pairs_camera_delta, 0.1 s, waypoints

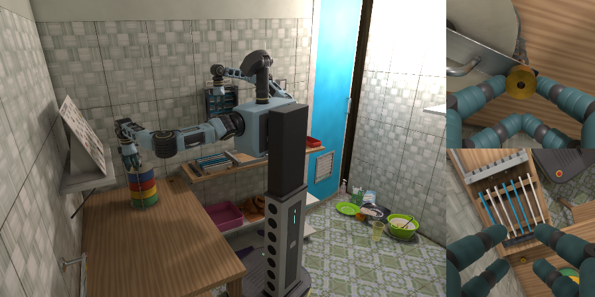R -21 -235 1599, 5 93 36, 8 36 -93, 22, tips 19 -19 131, 19 19 131, -19 19 131, -19 -19 131. L -453 98 1340, 5 93 37, 59 27 -76, 20, tips 18 18 130, 19 -18 130, -19 -5 126, -19 6 126. Base. Camera 817, -5 -93 -37

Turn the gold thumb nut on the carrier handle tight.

R: position x=+0 y=+0 z=+0 rotation rx=+0.0 ry=+0.2 rz=+0.2 grip=+1 thumb thumb_x=+0 thumb_y=-1 thumb_z=+0 index index_x=+0 index_y=+0 index_z=+0 middle middle_x=+0 middle_y=-1 middle_z=+0 ring ring_x=+0 ring_y=+0 ring_z=+0 | L: position x=+4 y=-1 z=-3 rotation rx=-0.6 ry=-12.0 rz=-4.8 grip=+2 thumb thumb_x=+0 thumb_y=+2 thumb_z=+0 index index_x=+0 index_y=-2 index_z=+0 middle middle_x=+0 middle_y=-2 middle_z=+0 ring ring_x=+0 ring_y=+2 ring_z=+0 | base forward=+0 left=+0 turn_left=+0.0
